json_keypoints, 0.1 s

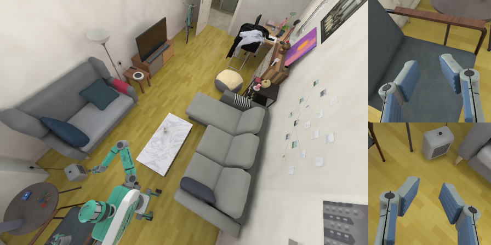R 516 -230 915, 70 27 -66, 36 -93 0, 28. L 506 405 888, 75 30 -59, 37 -93 0, 28. Base. Camera -424 -352 2538, 6 -46 -89, -96 -28 8
{"right": {"points": [432.6, -262.5, 994.7, 507.6, -208.0, 914.9, 525.0, -252.7, 915.1]}, "left": {"points": [416.0, 368.7, 958.8, 515.1, 382.9, 888.4, 497.3, 427.0, 888.3]}, "base": [0.0, 0.0, 0.000]}

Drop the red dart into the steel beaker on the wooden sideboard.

{"right": {"points": [436.1, -262.3, 992.8, 511.1, -207.9, 912.8, 528.3, -252.6, 912.8]}, "left": {"points": [419.3, 369.0, 956.9, 518.2, 383.1, 886.3, 500.5, 427.2, 886.3]}, "base": [19.0, -4.5, 0.006]}
